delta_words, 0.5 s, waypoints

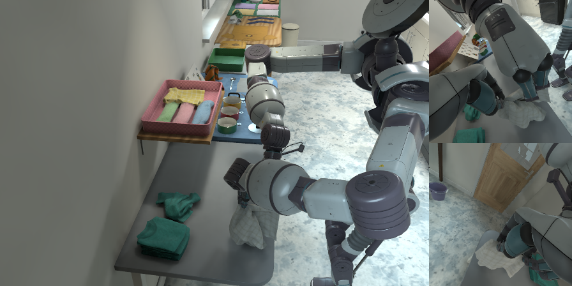R 201 933 989, -1 100 0, -24 0 -97, 0, tips 19 51 152, 26 68 154, 6 63 152. L 101 937 1002, -1 100 -1, -8 -1 -100, 0, tips 20 -51 151, 28 -69 154, 6 -65 152. Base. Camera 1892, -1 56 83, 100 1 0

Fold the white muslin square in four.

R right 26 down 31 away 29 tipnear 5 tipleft 1t506526488i503480491m500495497 L right 26 down 28 away 29 tipnear 3t505474488i501519492m500505498 B500500500
